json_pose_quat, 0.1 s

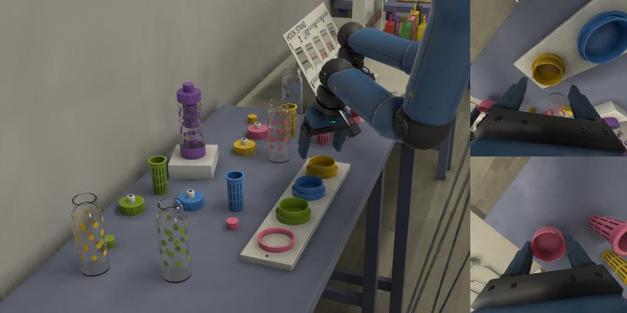R 429 -441 52, 0 -1 -100, 53 85 -1, 64. L 425 -148 81, 24 -25 -94, 72 69 0, 82. Base. Camera 2 1284 793, 37 -82 -44, -92 -39 -4
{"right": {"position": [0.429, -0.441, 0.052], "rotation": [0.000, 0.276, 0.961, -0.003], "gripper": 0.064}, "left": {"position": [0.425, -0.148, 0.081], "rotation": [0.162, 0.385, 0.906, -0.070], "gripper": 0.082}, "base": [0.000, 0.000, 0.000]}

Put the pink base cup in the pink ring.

{"right": {"position": [0.404, -0.425, 0.066], "rotation": [0.000, 0.255, 0.967, -0.003], "gripper": 0.054}, "left": {"position": [0.435, -0.117, 0.098], "rotation": [0.163, 0.357, 0.917, -0.065], "gripper": 0.077}}
